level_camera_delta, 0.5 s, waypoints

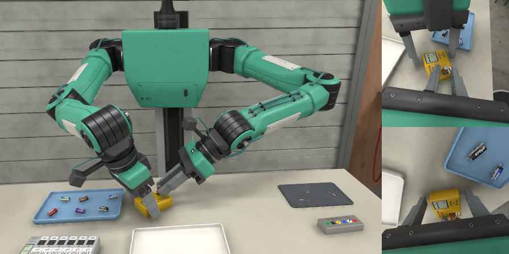R -107 387 582, 27 94 21, -63 0 78, 75. L -67 366 617, -78 61 -16, -21 0 98, 21. Camera 407, 0 33 94, 100 1 0

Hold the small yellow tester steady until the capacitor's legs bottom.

R498492498499500500499 L508494502500500500501
